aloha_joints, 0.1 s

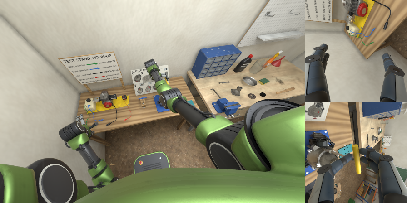R joints -8 48 42 -14 -92 97, 726 -268 1141, 1 -81 -58, 0 -58 81, 16, tips 0 -17 144, 12 16 146, -12 16 146. L joints 26 -15 135 0 -109 0, 425 385 1148, 69 33 -65, -58 -28 -76, 126, tips 0 75 145, 12 -74 147, -12 -74 147. Torso joints 842. Base. Head -12 58. Camera 102 -13 1833, 52 -11 -85, -21 -98 0
[0.449, -0.269, 2.350, 0.002, -1.908, -0.001, 1.00, 0.000, 0.075, 0.145, 0.012, -0.074, 0.147, -0.012, -0.074, 0.147, -0.143, 0.845, 0.739, -0.246, -1.614, 1.701, 0.13, 0.000, -0.017, 0.144, 0.012, 0.016, 0.146, -0.012, 0.016, 0.146, 0.842, 0.000, 0.000, 0.000, -0.208, 1.014]

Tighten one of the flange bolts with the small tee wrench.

[0.449, -0.269, 2.350, 0.002, -1.908, -0.002, 1.00, 0.000, 0.075, 0.145, 0.012, -0.074, 0.147, -0.012, -0.074, 0.147, -0.143, 0.843, 0.742, -0.246, -1.615, 1.700, 0.17, 0.000, -0.019, 0.145, 0.012, 0.018, 0.146, -0.012, 0.018, 0.146, 0.842, 0.000, 0.000, 0.000, -0.208, 1.014]
